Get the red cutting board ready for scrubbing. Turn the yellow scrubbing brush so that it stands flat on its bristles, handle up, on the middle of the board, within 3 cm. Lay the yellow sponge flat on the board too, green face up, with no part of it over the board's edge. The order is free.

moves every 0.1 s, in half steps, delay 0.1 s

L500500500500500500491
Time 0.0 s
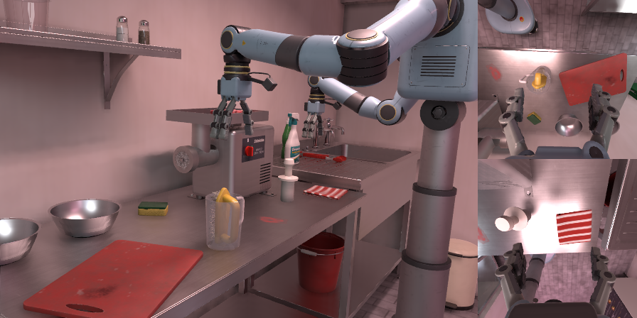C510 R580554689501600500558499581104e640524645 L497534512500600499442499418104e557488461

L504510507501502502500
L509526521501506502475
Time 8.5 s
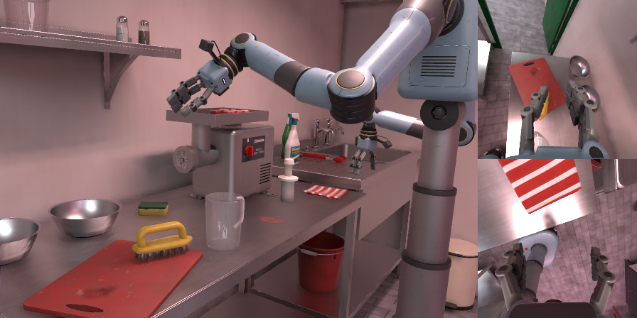C510 R633588669500600508578495562104e702536620 L462516509435567463434475571042e554507483

R571512425499502502500 L479462523483516472500
R567506434 L482466520484516477506
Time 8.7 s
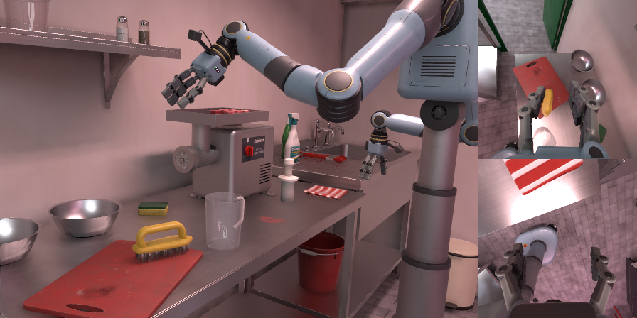C510 R643590659499600508578496562104e711533612 L459511512442572463437489577052e549506491

R552502448 L485474515488512482500
R535500466 L491484510493508488500
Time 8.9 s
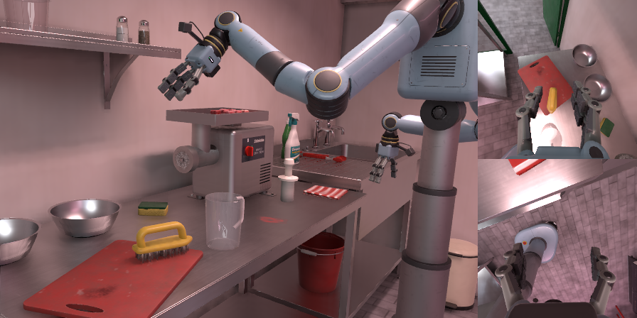C510 R647590654499600508579496562104e717530607 L458508513445574463440496580055e546505497

R516500482 L495492505495504495500
hold
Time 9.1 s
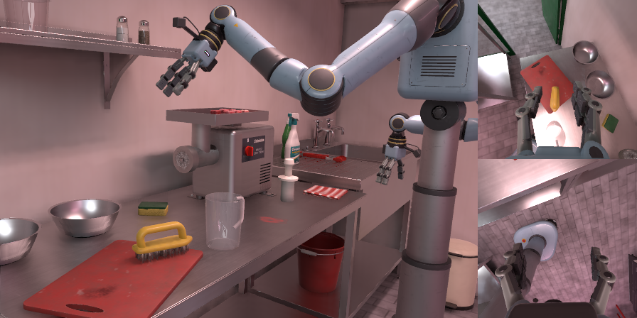C510 R650590651499600508579496562104e719529605 L457507514447576462442500581055e545504499

hold
hold
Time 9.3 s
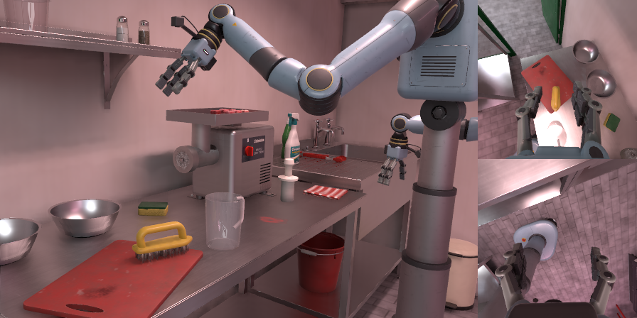C510 R650590650499600508579496562104e718529604 L457507514447576462442500581055e545505499

R502500501
R502506501e501508504 L500506500e500508500
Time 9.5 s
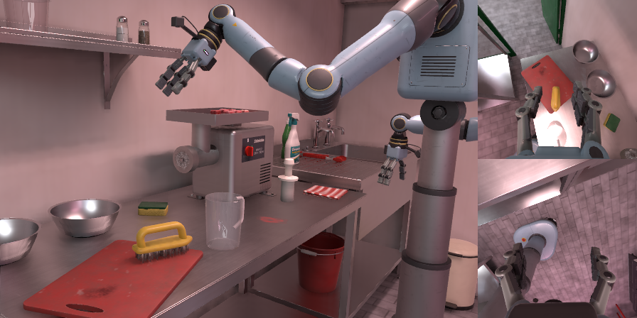C510 R651590650499600507579496562104e719529605 L457507514447575462442500581055e545505499

R500516500e499518502 L500516500e500516500
R500524500e499526502 L502524501e500526500
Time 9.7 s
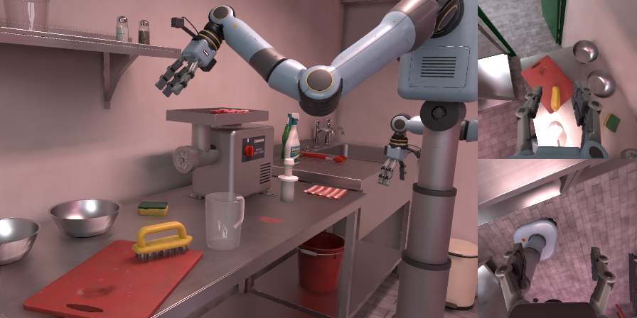C510 R651592650499600507579496562104e719530605 L457509514447575462442500581055e545506499

R500532500e499534502 L500530500e500532500
R500540500e499540502 L500540500e500540500
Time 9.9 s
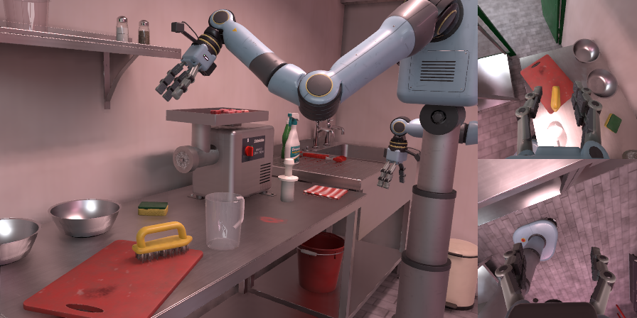C510 R651595650499600507579496562104e719534605 L457512514447575462442500581055e545510499

R500546500e498544499 L500546500e502544499
R500552500e498544499 L502552501e505546497
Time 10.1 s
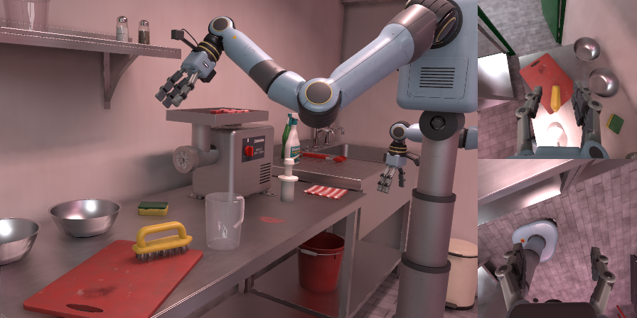C510 R650602650499600507579496562104e718538605 L457519514447575462442500581055e545514499

R500550500e498542499 L500550500e502546499
R500544500e500542500 L500544500e500542500
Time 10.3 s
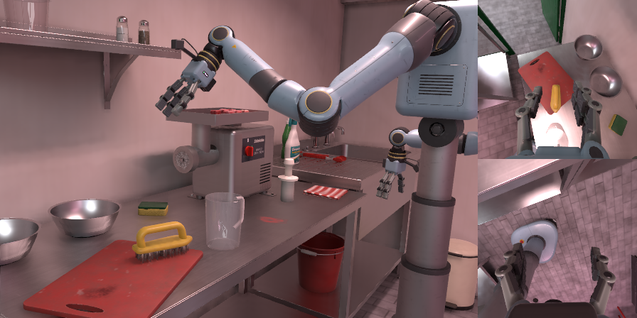C510 R650607650499600507579496562104e718543604 L457524514447575462442500581055e545519499

R500540500e500542500 L500540500e500542500
R500540500e500542500 L502540501e500542500
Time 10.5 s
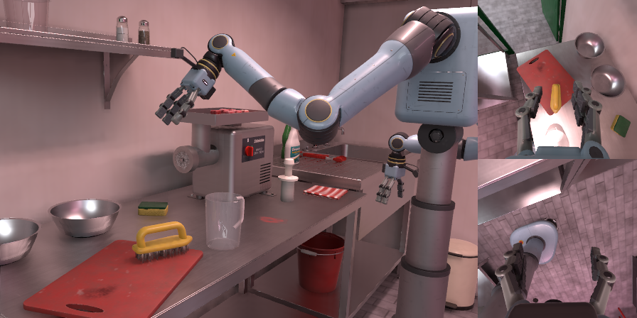C510 R650610650499600507579496562104e718547604 L457527514447575462442500581055e545524499

R502542499e500542500 L500540500e501542498
R502544499e500542500 L501542498e501542498
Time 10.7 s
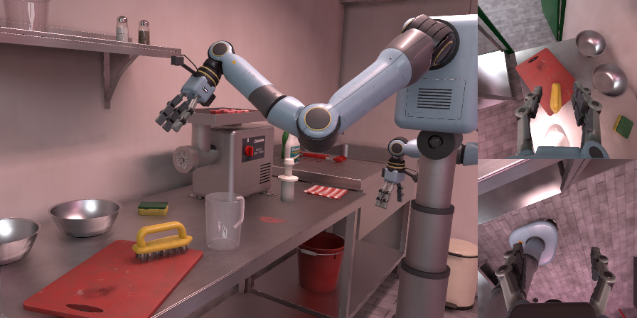C510 R651616650499600507579496562104e718552604 L457533514447575462442500581055e545528499

R500542500e499542502 L501542498e498542499
R500542500e499542502 L502542501e500544500
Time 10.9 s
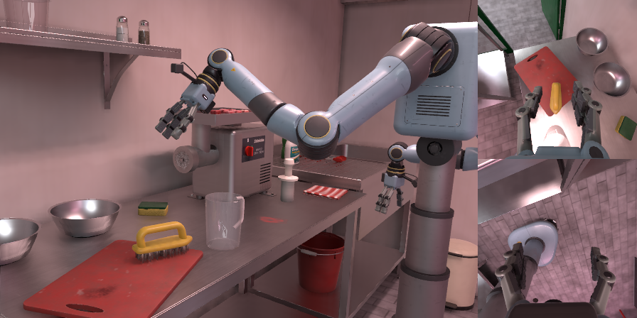C510 R651620650499600507579496562104e718556604 L457536514447575462442500581055e545533498

R500540500e499542502 L500540500e500542500
R502540501e499542502 L500540500e498542499
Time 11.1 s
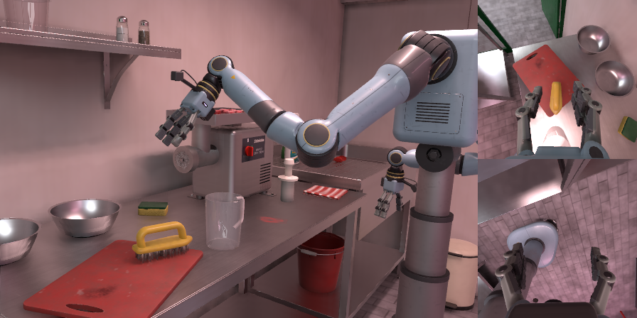C510 R651624650499600507579496562104e718561604 L457541514447575462442500581055e545537498

R500542500e499542502 L500542500e498542499
R500542500e499542502 L502542501e500542500
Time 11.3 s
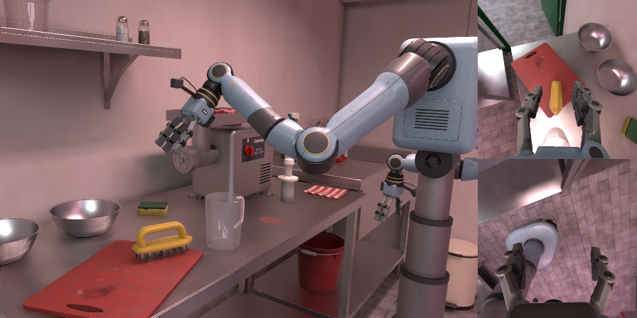C510 R651630650499600507579496562104e718565604 L457547514447575462442500581055e545542498

R500542500e499542502 L502544501e500542500
R500540500e499542502 L500542500e498542499
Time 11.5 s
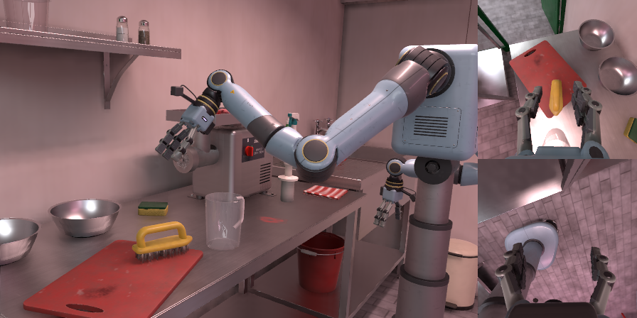C510 R651633650499600507579496562104e718569605 L457550514447575462442500581055e545546498

R501542498e500542500 L500542500e498542499
R501540498e499542502 L500540500e498542499
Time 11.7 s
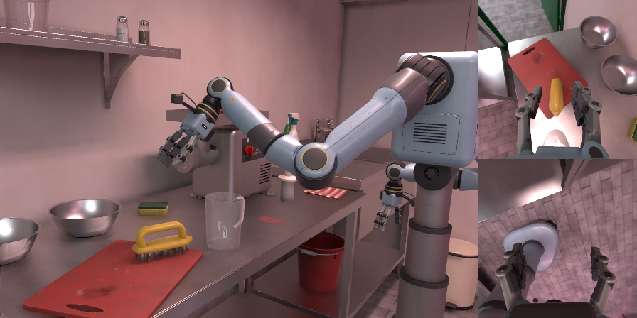C510 R651639650499600507579496562104e718574604 L457556514447576462442500581055e545551498

R502542501e499542502 L500540500e498542499
R502542501e499542502 L500540500e498542499
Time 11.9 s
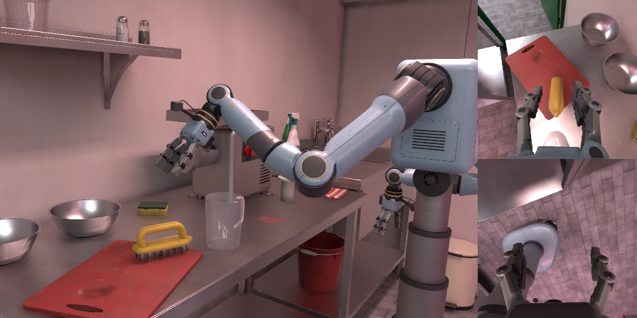C510 R651642650499600507579496562104e718578605 L457559514447575462442500581055e545556498

R500544500e499542502 L502544501e499544498
R500542500e499542502 L502544501e499544498
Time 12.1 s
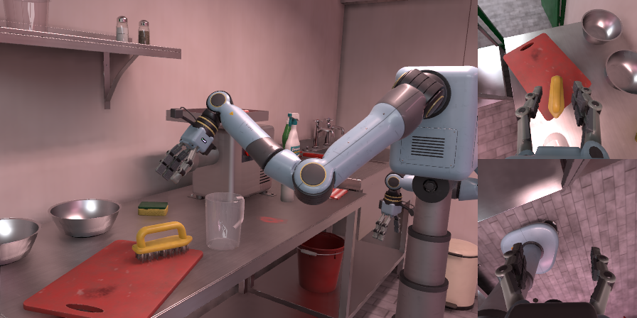C510 R651648650499600507579496562104e718583605 L457565514447575462442500581055e545560498

R500542500e499542502 L500542500e498542499
R500542500e499542502 L500542500e499542498
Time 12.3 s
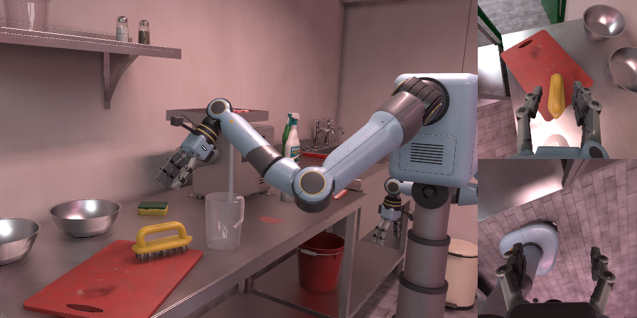C510 R651653650499600507579496562104e718587605 L457569514447575462442500581055e545565498

R500544500e499542502 L500542500e499542498
R500542500e499542502 L501542498e499542498
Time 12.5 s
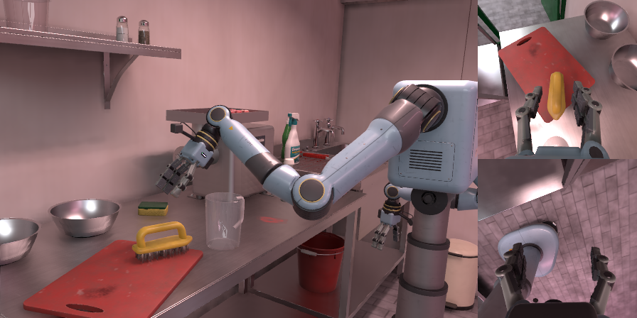C510 R651656650499600507579496562104e718592605 L457573514447575462442500581055e544570497

R500540500e499542502 L501540498e497542497
R500536500e501542502 L500536500e494540498
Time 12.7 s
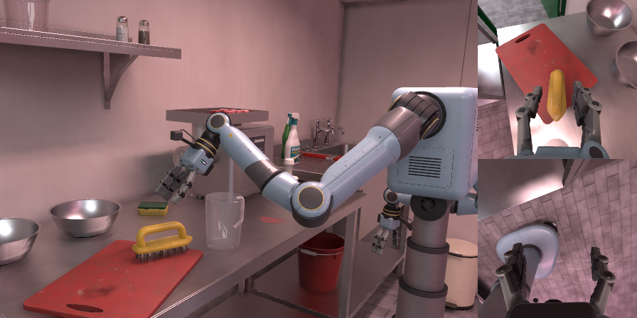C510 R651662650499600507579496562104e718596605 L457579514447575462442500581055e544574497

R500528500e501538504 L500528500e494536500
R500520500e501526502 L500518500e496524499
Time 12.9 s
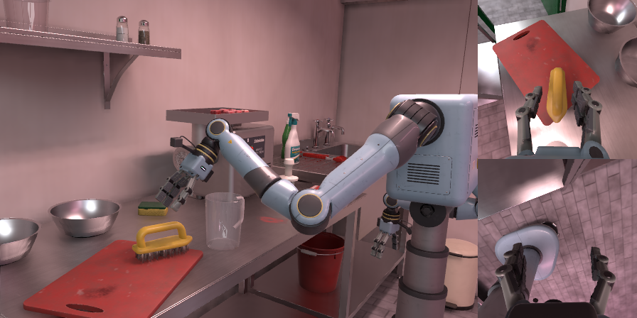C510 R651664650499600507579496562104e719600605 L457581514447575462442500581055e543578497

R500512500e499514502 L502510501e498512499
R500504500
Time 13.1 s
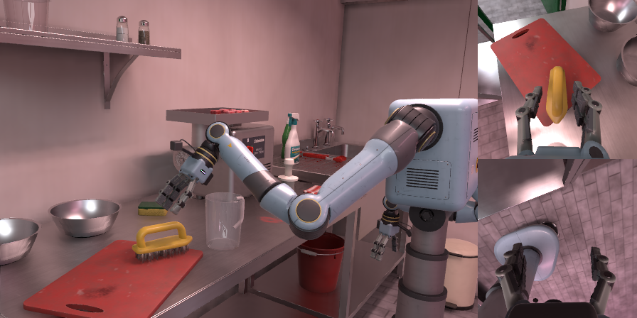C510 R651665650499600507579496562104e719602605 L457582514447575462442500581055e543579497

hold
hold
hold
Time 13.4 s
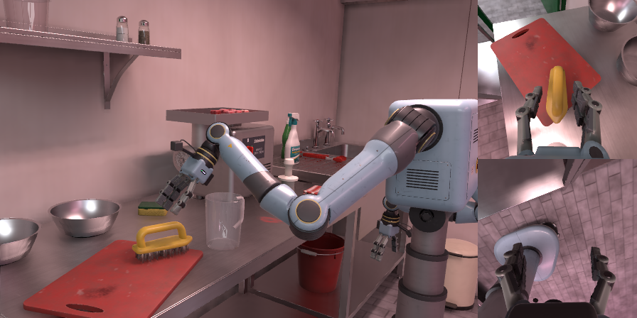C510 R650665650499600507579496562104e719602605 L457582514447575462442500581055e543580497

hold
L497516497
L493534496
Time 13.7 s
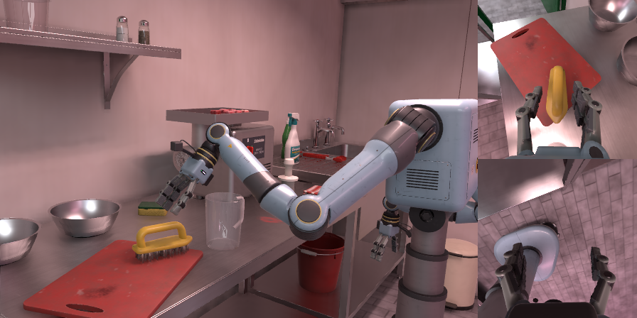C510 R651665650499600507579496562104e719602605 L457583514447575462442500581055e543580496

L489548495
L488550492
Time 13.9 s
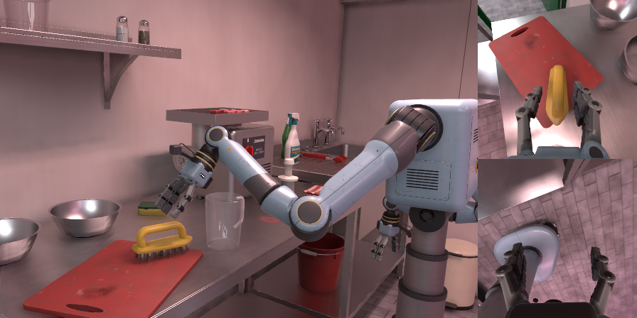C510 R650665650499600507579496562104e719602605 L456588513447576462442500581055e545581496

L486544492
L486534490
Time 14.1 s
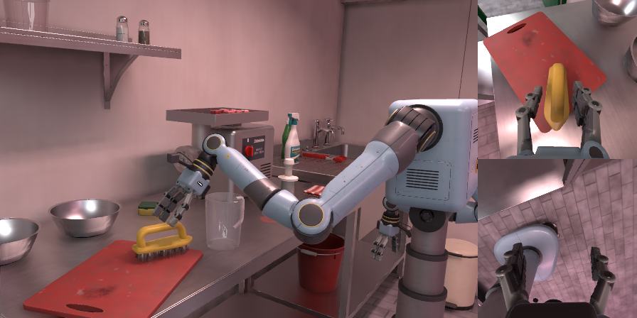C510 R650665650499600507579496562104e719602605 L454593512447576462442500581055e546582496

L486524492
L488518492
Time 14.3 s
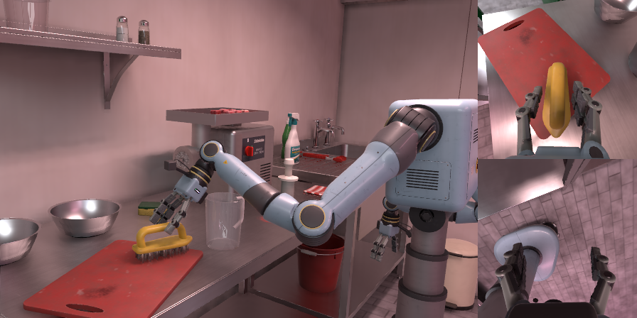C510 R650665650499600507579496562104e719602605 L453595512447576462442500581055e546583496

hold
L499502498
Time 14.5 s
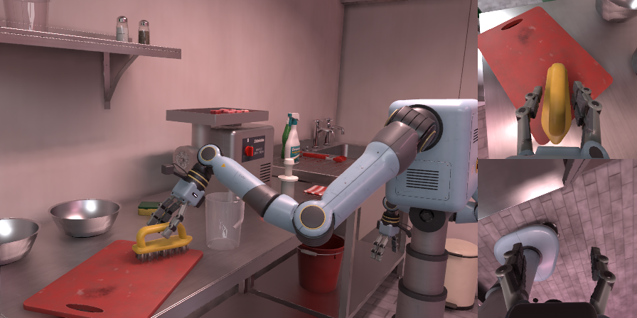C510 R650665650499600507579496562104e719602605 L451597511447576462442500581055e546583496

hold
L502500501500498500460
